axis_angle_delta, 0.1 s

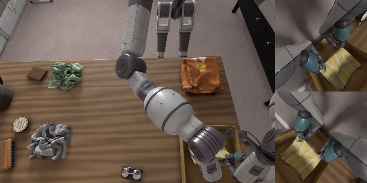R 884 21 899, -24 1 -97, 92 32 -22, 0, tips 15 56 151, 31 66 156, 6 78 152. L 886 134 898, -25 -2 -97, -93 28 23, 0, tips 22 -46 153, 30 -64 155, 6 -64 151. Base. Camera 888 -217 1641, -41 -6 -91, -2 100 -6

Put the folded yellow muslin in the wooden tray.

right position: 1.5 -0.2 -1.6; rotation: -0.84 0.54 -0.06 0.4; thumb: 1.1 3.2 -1.6; index: -0.4 -2.9 -1.4; middle: 0.0 -0.3 -0.1
left position: 1.4 0.1 -1.5; rotation: 0.62 0.78 0.07 0.5; thumb: 0.5 -3.8 -1.7; index: -0.2 2.8 -1.3; middle: 0.0 0.4 -0.2
base: 0.0 0.0 0.0
